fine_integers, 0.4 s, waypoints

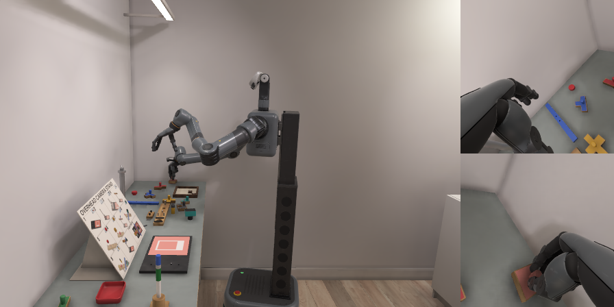R 681 -252 52, 0 1 -100, 63 -78 -1, 6, tips 17 36 123, 25 59 124, 6 59 124, -13 42 57. L 587 152 335, 0 0 -100, -100 0 0, 96, tips 17 13 122, 29 -106 123, 6 -107 125, -18 -107 121. Base. Camera -65 1980 716, 15 -97 -20, -99 -16 3
68057,-25172,5188,-29523,-10495,-13,627,1722,3604,12271,2458,5887,12415,560,5875,12377,-1344,4175,5744,58742,15197,33459,22211,-22206,-6,9600,1685,1264,12196,2906,-10599,12349,560,-10691,12459,-1799,-10702,12099,0,0,0

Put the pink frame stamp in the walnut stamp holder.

65235,-21444,8529,-29344,-11178,48,0,1922,5104,11768,2357,5030,12115,560,5122,12036,-1341,4250,5666,58694,15197,33490,22213,-22206,0,9600,1685,1264,12196,2906,-10599,12348,560,-10691,12459,-1799,-10702,12099,1,0,0
